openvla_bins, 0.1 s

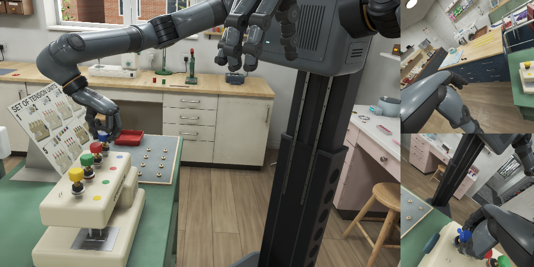R -259 4 827, -7 92 39, 100 9 -4, 24, tips 17 22 124, 25 64 125, 6 63 125, -13 40 66. L 80 -102 385, -6 92 40, 78 -20 59, 96, tips 17 13 122, 29 -106 123, 6 -107 125, -18 -107 121. Camera 597, 6 -92 -40

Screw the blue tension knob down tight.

128 128 128 126 152 139 20 128 133 127 128 126 128 128 126 128 128 128 127 128 128 128 128 128 128 255 128 128 128 128 128 128 128 128 128 128 128 128
